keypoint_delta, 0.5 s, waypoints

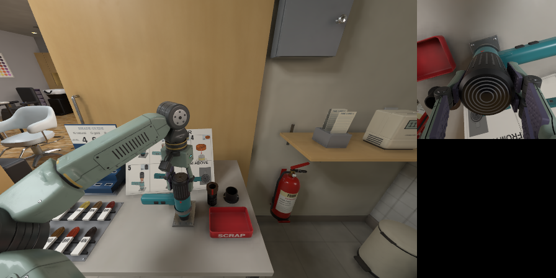R -95 345 372, 0 100 1, -96 0 27, 57. Camera 1316, 0 42 91, 100 0 0

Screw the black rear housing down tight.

R500500500510500495490500505
